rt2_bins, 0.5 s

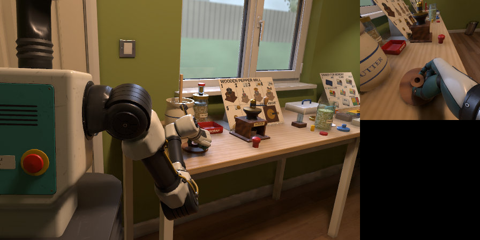R 604 -414 26, 64 19 -74, 29 -96 0, 23, tips 16 20 124, 15 71 125, 7 44 70, -10 40 62, -21 39 56. Base. Camera -515 -254 461, 96 -7 -28, -6 -100 4

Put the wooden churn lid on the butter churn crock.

0 128 128 150 128 128 128 235 128 128 128 128 128 128 128 128 124 128 128 126 127 128 126 128 128 128
